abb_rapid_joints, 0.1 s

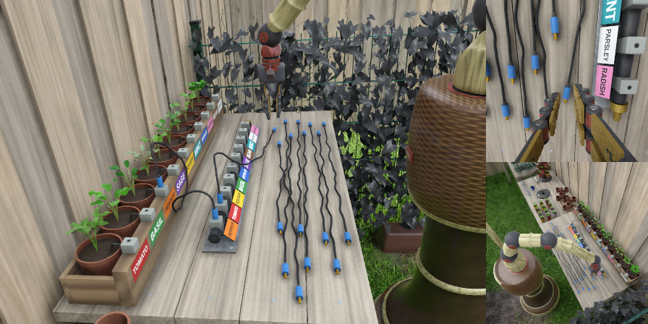R joints 30 30 50 57 -1 43 58, 600 -337 83, 0 -2 -100, 100 5 0, 22. Torso joints 312. Base. Camera 524 1026 579, 13 -88 -45, -99 -11 -7
MoveAbsJ [30.3,30.1,49.5,56.9,-1.2,42.6,57.7], vmax, fine, tool0;
g_MoveTo 21.8;
Set_torso [311.7];
Set_base [0.0,0.0,0.0];

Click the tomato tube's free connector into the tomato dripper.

MoveAbsJ [30.9,32.5,49.3,55.2,-4.8,41.4,69.3], vmax, fine, tool0;
